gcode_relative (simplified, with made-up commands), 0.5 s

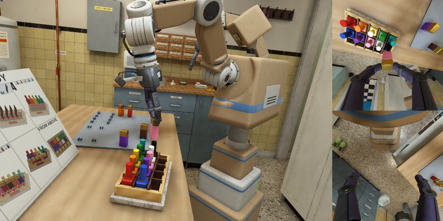R 279 51 1140, 0 0 -100, 0 100 0, 126, tips 0 -74 146, 0 74 147. L -4 648 1030, -11 -23 -97, 88 -48 1, 21, tips 0 19 145, 0 -19 146. Base. Camera -418 1071 1223, 64 -72 -27, -73 -68 10

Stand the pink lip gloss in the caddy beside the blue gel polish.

T2 G91 G1 X-86.5 Y71.6 Z-7.0 A-0.1 B-0.1 C-19.9 S6.1
